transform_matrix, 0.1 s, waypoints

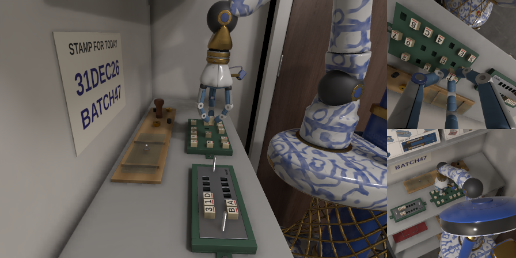R 425 34 94, 1 0 -100, -1 100 0, 17, tips 0 -16 147, 14 9 146, -14 8 147. Base. Camera 492 611 307, -3 -91 -40, -100 0 5
matrix: -1.000 -0.007 0.010 0.425 -0.007 1.000 0.000 0.034 -0.010 0.000 -1.000 0.094; gripper: 0.017; thumb: 0.000 -0.016 0.147; index: 0.014 0.009 0.146; middle: -0.014 0.008 0.147
base: 0.000 0.000 0.000

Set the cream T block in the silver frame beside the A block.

matrix: -1.000 -0.008 0.008 0.421 -0.008 1.000 0.004 0.090 -0.008 0.004 -1.000 0.095; gripper: 0.003; thumb: 0.000 -0.013 0.145; index: 0.010 0.006 0.144; middle: -0.010 0.005 0.145
base: 0.000 0.001 -0.001
